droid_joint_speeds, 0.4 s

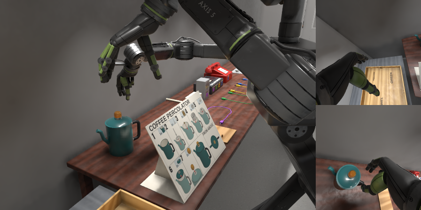R joints 91 18 -85 71 52 -107 104, 613 -161 1061, 1 0 -100, 52 -85 1, 47, tips 15 15 124, 24 78 125, 7 78 125, -10 41 65, -22 40 58. L joints 115 58 -73 95 84 -97 36, 490 310 1283, 0 0 -100, -100 0 0, 96, tips 15 12 123, 21 -106 124, 4 -106 125, -13 -107 122, -28 -104 102. Torso joints 464. Base. Camera 391 873 1441, 7 -92 -38, -100 -6 -3

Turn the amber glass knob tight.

[0.00, 0.01, 0.00, 0.00, 0.00, 0.00, -0.01, 0.50, 0.000, 0.000, 0.000, 0.000, 0.000, 0.000, 0.000, 0.000, 0.000, 0.000, 0.000, 0.000, 0.001, -0.003, 0.004, 0.00, 0.00, 0.00, 0.00, 0.00, 0.00, 0.00, 0.00, 0.000, 0.000, 0.000, 0.000, 0.000, 0.000, 0.000, 0.000, 0.000, 0.000, 0.000, 0.000, 0.000, 0.000, 0.000, 0.000, 0.000, 0.000, 0.000]
